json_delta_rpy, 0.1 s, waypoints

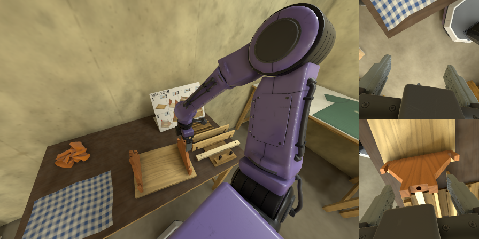R 396 -302 206, 0 0 -100, 95 -32 0, 94. L 330 400 299, 0 0 -100, -77 -64 0, 94. Base. Head -38 44. Camera 115 -50 725, 57 -44 -69, -61 -79 0

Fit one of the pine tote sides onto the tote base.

{"right": {"position": {"x": -10.5, "y": -67.4, "z": -0.4}, "rotation": {"roll": 0.1, "pitch": -0.5, "yaw": -0.1}, "grip": 0.43}, "left": {"position": {"x": -1.2, "y": 0.6, "z": 0.7}, "rotation": {"roll": -0.9, "pitch": 0.2, "yaw": -0.1}}, "head": {"pan": 0.2, "tilt": 0.2}}
